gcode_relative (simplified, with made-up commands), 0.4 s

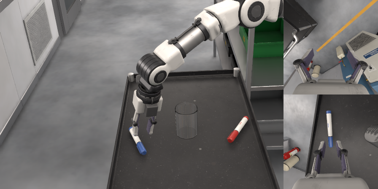R 726 -498 923, 7 -23 -97, -89 42 -16, 32. L 680 247 1178, 0 0 -100, 0 100 0, 96. Camera 1316 248 1613, -54 -67 -51, -74 66 -8

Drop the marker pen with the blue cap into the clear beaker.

T1 G91 G1 X12.4 Y8.6 Z-37.7 A0.1 B-0.7 C0.5 S32.4
T2 G91 G1 X0.4 Y0.1 Z-0.3
